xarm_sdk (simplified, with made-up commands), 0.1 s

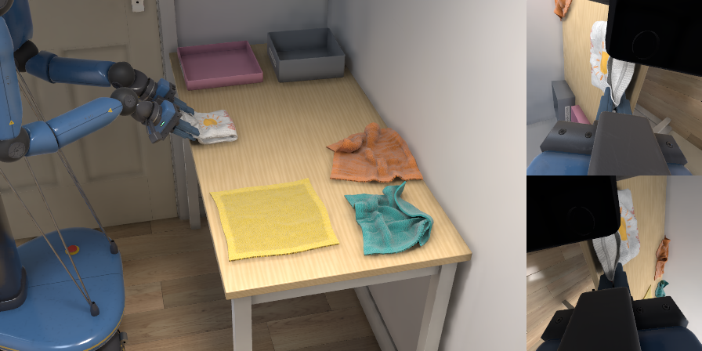R 504 -65 37, 79 7 -61, 61 -1 79, 7. L 505 45 36, 78 -10 -61, -62 1 -79, 11. Base. Camera 338 -1688 1093, 18 78 -60, 97 -22 0
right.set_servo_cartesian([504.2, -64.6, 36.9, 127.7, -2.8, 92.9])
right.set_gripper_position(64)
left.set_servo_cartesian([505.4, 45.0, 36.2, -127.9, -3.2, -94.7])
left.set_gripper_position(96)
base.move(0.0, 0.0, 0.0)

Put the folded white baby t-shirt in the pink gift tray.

right.set_servo_cartesian([505.2, -64.9, 39.6, 127.6, -2.8, 92.9])
right.set_gripper_position(68)
left.set_servo_cartesian([506.5, 44.8, 39.0, -127.8, -3.2, -94.7])
left.set_gripper_position(69)
base.move(0.1, 0.0, 0.0)
